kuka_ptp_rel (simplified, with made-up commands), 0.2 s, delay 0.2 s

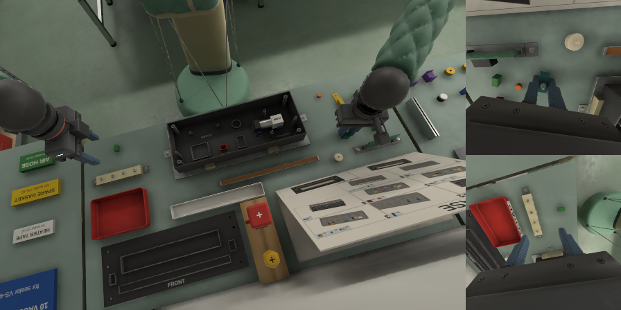R joints 94 44 -90 107 -87 91 -40, 754 -162 149, 0 0 -100, -97 -23 0, 60. L joints 108 75 -119 108 90 -77 30, 682 530 24, 0 0 -100, -4 -100 0, 19. Torso joints 568. Camera 975 241 665, -34 -7 -94, 1 100 -8

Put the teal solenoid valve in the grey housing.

R: PTP_REL {A1 -0.02, A2 -0.01, A3 -0.01, A4 -0.06, A5 0.00, A6 -0.01, A7 -0.05}
L: PTP_REL {A1 0.98, A2 -1.95, A3 2.39, A4 2.24, A5 1.20, A6 -2.70, A7 5.96}
L: GRIP(0.0)
